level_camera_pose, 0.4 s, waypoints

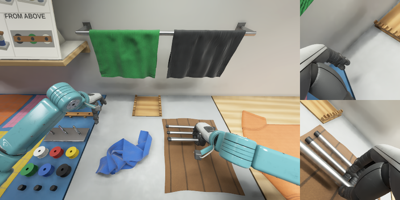R 206 485 239, -1 100 7, 1 -7 100, 9, tips 15 35 123, 21 58 125, 5 59 125. L -240 437 359, 0 100 0, 0 0 -100, 96, tips 15 12 123, 21 -106 124, 4 -106 125. Base. Head 0 45. Camera 1289, 0 71 71, 100 0 0
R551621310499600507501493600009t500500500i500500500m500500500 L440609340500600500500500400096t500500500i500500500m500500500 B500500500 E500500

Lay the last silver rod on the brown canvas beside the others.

R552626307499600501501499600000t502517494i499489496m500495498
